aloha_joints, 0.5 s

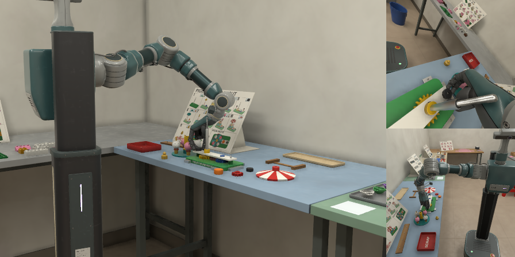R joints 114 51 111 92 77 87 4, 158 -566 54, 0 -1 -100, 76 65 -1, 17, tips 6 34 125, 24 68 126, 6 63 124, -10 40 64, -21 39 58. Torso joints 655. Base. Camera -1556 307 424, 89 -44 -15, -44 -90 0
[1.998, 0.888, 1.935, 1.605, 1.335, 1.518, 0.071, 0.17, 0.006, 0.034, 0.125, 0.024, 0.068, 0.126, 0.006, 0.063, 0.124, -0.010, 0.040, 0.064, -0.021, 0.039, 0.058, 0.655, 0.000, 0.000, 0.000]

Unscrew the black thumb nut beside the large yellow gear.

[1.899, 0.814, 2.014, 1.466, 0.990, 1.537, -0.320, 0.00, 0.017, 0.057, 0.118, 0.023, 0.058, 0.123, 0.006, 0.057, 0.122, -0.010, 0.040, 0.059, -0.021, 0.039, 0.054, 0.655, 0.000, 0.000, 0.003]
